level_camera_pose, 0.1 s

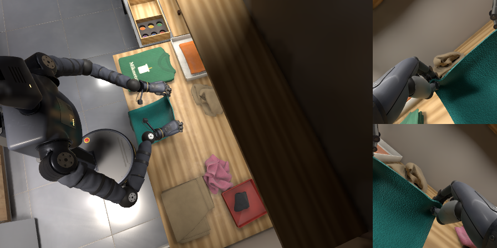R 37 1251 403, 43 87 25, 75 -50 43, 0, tips 14 45 121, 20 57 125, 5 57 125, -13 51 122, -27 54 110. L -29 1248 605, 50 87 5, -86 50 -9, 0, tips 16 -47 121, 22 -57 126, 4 -55 125, -12 -50 122, -28 -52 109. Base. Camera 2136, 7 95 32, 100 -7 0
R509813351543587525575450543000t500500500i500500500m500500500r500500500l500500500 L493812401550587505414550491000t500500500i500500500m500500500r500500500l500500500 B500500500

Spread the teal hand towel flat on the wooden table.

R510813350543587525575450543000t507531481i500478490m500489495 L494812400550587504414550491000t505469480i498525489m501510495
